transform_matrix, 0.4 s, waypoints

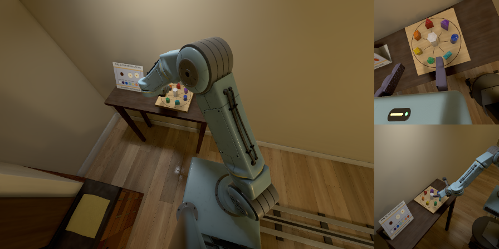R 501 421 180, 70 -13 -71, -17 -99 1, 70. Camera 4 199 699, 48 11 -87, 23 -97 0
matrix: 0.697 -0.171 0.696 0.501 -0.115 -0.985 -0.128 0.421 0.708 0.009 -0.706 0.180; gripper: 0.070

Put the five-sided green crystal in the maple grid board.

matrix: 0.697 -0.179 0.695 0.495 -0.124 -0.984 -0.130 0.416 0.707 0.004 -0.708 0.193; gripper: 0.071
